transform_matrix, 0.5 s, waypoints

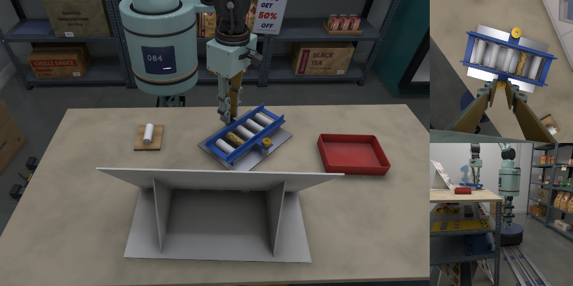R 474 252 921, 1 0 -100, 77 -64 1, 27. Base. Camera 1178 183 1495, -70 3 -71, 3 100 1
matrix: 0.643 0.766 0.011 0.474 0.766 -0.643 0.003 0.252 0.010 0.007 -1.000 0.921; gripper: 0.027
base: 0.000 0.000 0.000

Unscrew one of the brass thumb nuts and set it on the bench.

matrix: -0.053 0.999 0.004 0.475 0.999 0.053 -0.007 0.253 -0.007 0.004 -1.000 0.918; gripper: 0.017
